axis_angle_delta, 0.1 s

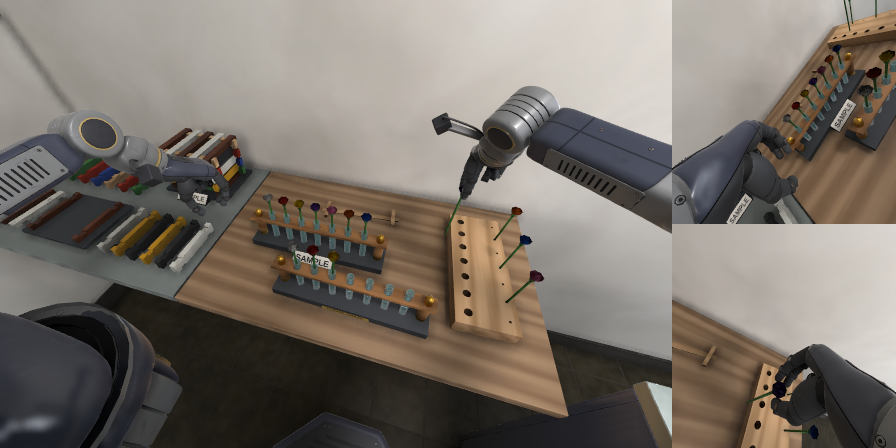R 635 -134 252, 0 0 -100, 98 -20 1, 22, tips 14 26 124, 24 63 126, 6 63 125, -10 40 65, -21 39 58. L 450 410 228, 0 0 -100, -91 43 0, 32, tips 14 -23 124, 24 -70 125, 6 -70 125, -10 -40 66, -22 -39 59. Base. Camera 111 23 627, 66 19 -73, 27 -96 0

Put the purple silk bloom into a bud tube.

right position: -3.5 3.8 1.0; rotation: 0.01 0.05 1.00 6.6; gripper: 0.7; thumb: 0.1 0.3 -0.1; index: -0.1 -0.2 0.0; middle: 0.0 0.0 0.0; ring: -0.1 0.0 0.0; little: 0.0 0.0 0.0
left position: 0.0 0.0 0.0; gripper: 3.2; thumb: 0.0 0.0 0.0; index: 0.0 0.0 0.0; middle: 0.0 0.0 0.0; ring: 0.0 0.0 -0.1; little: 0.0 0.0 0.0
base: 0.0 0.0 0.0
